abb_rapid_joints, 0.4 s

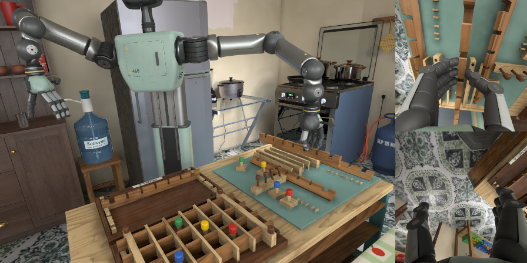R joints 133 45 -128 114 -74 24 62, 484 -268 349, 0 0 -100, 0 100 0, 126, tips 0 -75 145, 23 74 147, 0 74 147, -23 74 147. L joints 79 107 -103 85 -68 3 -155, 212 723 136, -3 4 -100, 72 -69 -5, 8, tips 0 14 144, 23 -11 146, 0 -12 146, -23 -12 146. Torso joints 833. Base. Camera 1210 512 542, -92 -24 -32, -23 97 -6
T_ROB_R: MoveAbsJ [133.2,45.2,-128.1,114.1,-73.5,24.4,62.5], vmax, fine, tool0;
T_ROB_R: g_MoveTo 126.1;
T_ROB_R: Set_thumb [0.0,-75.3,145.1];
T_ROB_R: Set_index [23.0,73.7,146.7];
T_ROB_R: Set_middle [0.0,73.7,146.7];
T_ROB_R: Set_ring [-23.0,73.7,146.7];
T_ROB_L: MoveAbsJ [78.6,107.2,-102.8,85.4,-67.6,2.5,-154.6], vmax, fine, tool0;
T_ROB_L: g_MoveTo 8.1;
T_ROB_L: Set_thumb [0.0,14.0,143.8];
T_ROB_L: Set_index [23.0,-11.4,146.3];
T_ROB_L: Set_middle [0.0,-11.8,146.3];
T_ROB_L: Set_ring [-23.0,-12.2,146.1];
Set_torso [833.0];
Set_base [0.0,0.0,0.0];

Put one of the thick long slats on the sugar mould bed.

T_ROB_R: MoveAbsJ [132.9,45.3,-128.2,114.2,-73.3,24.0,62.5], vmax, fine, tool0;
T_ROB_R: Set_index [23.0,73.6,146.8];
T_ROB_R: Set_middle [0.0,73.6,146.8];
T_ROB_R: Set_ring [-23.0,73.6,146.8];
T_ROB_L: MoveAbsJ [84.8,108.4,-105.7,98.7,-71.8,-3.2,-131.9], vmax, fine, tool0;
T_ROB_L: g_MoveTo 0.0;
T_ROB_L: Set_thumb [0.0,-9.3,131.1];
T_ROB_L: Set_index [23.0,2.0,140.9];
T_ROB_L: Set_middle [0.0,0.9,140.8];
T_ROB_L: Set_ring [-23.0,-0.2,140.5];
Set_torso [835.7];
